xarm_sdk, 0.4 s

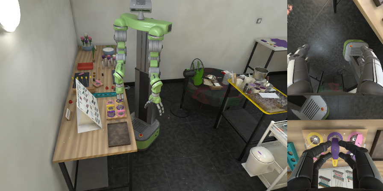R 444 95 114, 0 0 -100, 67 75 0, 16, tips 18 -15 147, 18 16 146, -18 17 147, -18 -17 147. L 397 429 143, 0 0 -100, 0 -100 0, 126, tips 18 74 147, 18 -74 147, -18 -74 147, -18 74 147. Base. Camera 1407 1015 1122, -67 -46 -58, -59 81 4
right.set_servo_cartesian([443.9, 94.9, 114.2, -180.0, 0.3, 138.3])
right.set_gripper_position(106)
right.move_thumb(18.5, -15.5, 146.8)
right.move_index(18.4, 16.3, 146.5)
right.move_middle(-18.4, 16.5, 146.6)
right.move_ring(-18.4, -16.6, 146.7)
left.set_servo_cartesian([396.6, 429.2, 142.9, -179.8, -0.1, 0.0])
left.set_gripper_position(850)
left.move_thumb(18.4, 74.0, 146.6)
left.move_index(18.4, -74.1, 146.5)
left.move_middle(-18.4, -74.1, 146.5)
left.move_ring(-18.4, 74.1, 146.5)
base.move(0.0, 0.0, 0.0)

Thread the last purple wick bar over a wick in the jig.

right.set_servo_cartesian([443.9, 93.2, 112.1, -180.0, 0.3, 138.3])
right.set_gripper_position(6)
right.move_thumb(18.4, -12.5, 145.7)
right.move_index(18.4, 10.9, 144.8)
right.move_middle(-18.4, 11.1, 145.0)
right.move_ring(-18.4, -11.2, 145.2)
left.set_servo_cartesian([396.7, 429.1, 142.9, -179.8, -0.1, 0.0])
base.move(0.1, 0.2, 0.0)
